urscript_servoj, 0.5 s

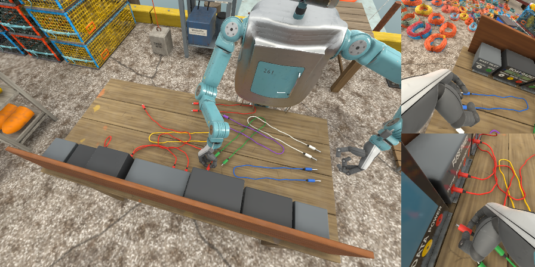R joints 38 17 -29 90 14 -98 139, 569 -208 859, 49 42 -76, -15 -82 -55, 1, tips 19 35 105, 18 57 108, 7 45 63. L joints 27 75 -29 115 85 -53 83, 453 280 981, -1 -83 -56, -74 -37 56, 14, tips 17 -26 106, 17 -68 108, 7 -43 74. Torso joints 329. Base. Camera 861 -153 1672, -49 -16 -86, -27 96 -3
servoj([0.6566, 0.3023, -0.4992, 1.5657, 0.2358, -1.7075, 2.4299]) # right
rq_move(253) # right
set_thumb([0.019, 0.035, 0.105]) # right
set_index([0.018, 0.057, 0.108]) # right
set_middle([0.007, 0.045, 0.063]) # right
servoj([0.4684, 1.3086, -0.4984, 2.0013, 1.4820, -0.9182, 1.4408]) # left
rq_move(217) # left
set_thumb([0.017, -0.026, 0.106]) # left
set_index([0.017, -0.068, 0.108]) # left
set_middle([0.007, -0.043, 0.074]) # left
set_torso([0.329])
set_base([0.000, 0.000, 0.0000])

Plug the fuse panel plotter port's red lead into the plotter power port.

servoj([0.7013, 0.2847, -0.4965, 1.4609, 0.2341, -1.6481, 2.3975]) # right
rq_move(255) # right
set_thumb([0.020, 0.050, 0.097]) # right
set_index([0.022, 0.040, 0.097]) # right
set_middle([0.007, 0.046, 0.061]) # right
servoj([0.4679, 1.3084, -0.4982, 2.0005, 1.4834, -0.9176, 1.4395]) # left
rq_move(216) # left
set_base([0.000, 0.000, 0.0001])
